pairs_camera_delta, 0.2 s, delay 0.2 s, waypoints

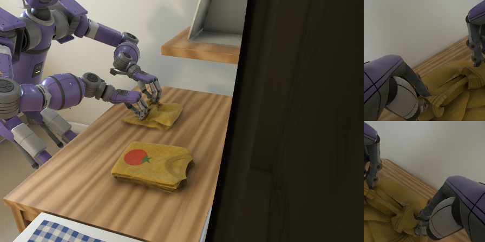R -156 -29 1160, 41 73 55, 91 -32 -25, 0, tips 16 38 125, 21 53 126, 7 51 126, -12 47 121. L -125 -90 1271, 29 95 15, -82 16 55, 0, tips 10 -47 121, 21 -56 125, 3 -60 127, -13 -50 122. Base. Camera 592, 3 -87 -49

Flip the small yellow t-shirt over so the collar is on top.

R: position x=-1 y=+1 z=+0 thumb thumb_x=+4 thumb_y=+40 thumb_z=-22 index index_x=-3 index_y=-26 index_z=-12 middle middle_x=-2 middle_y=-14 middle_z=-8 ring ring_x=+0 ring_y=+1 ring_z=+0 | L: position x=+1 y=+1 z=+1 thumb thumb_x=+9 thumb_y=-26 thumb_z=-15 index index_x=-1 index_y=+21 index_z=-10 middle middle_x=+2 middle_y=+15 middle_z=-8 ring ring_x=+0 ring_y=+0 ring_z=+0 | base forward=+1 left=+0 turn_left=+0.0
